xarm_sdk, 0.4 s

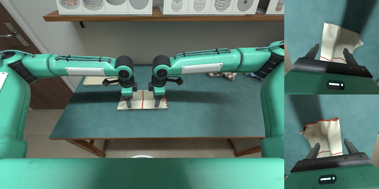R 474 -77 840, 2 0 -100, -100 -2 -2, 84. L 472 68 839, 2 -1 -100, 100 3 2, 84. Base. Head 0 50. Camera 132 0 1284, 64 0 -77, 0 -100 0
right.set_servo_cartesian([474.3, -76.7, 839.6, -179.1, 0.0, -88.7])
right.set_gripper_position(650)
left.set_servo_cartesian([472.2, 68.1, 838.7, 178.8, 0.4, 91.7])
left.set_gripper_position(651)
base.move(0.0, 0.0, 0.0)
head.move(-0.1, 50.1)

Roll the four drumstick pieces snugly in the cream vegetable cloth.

right.set_servo_cartesian([474.8, -76.1, 839.9, -179.5, 0.0, -88.7])
left.set_servo_cartesian([471.6, 68.4, 839.8, 179.6, 0.4, 91.7])
base.move(0.1, 0.1, 0.0)
head.move(-0.1, 49.9)
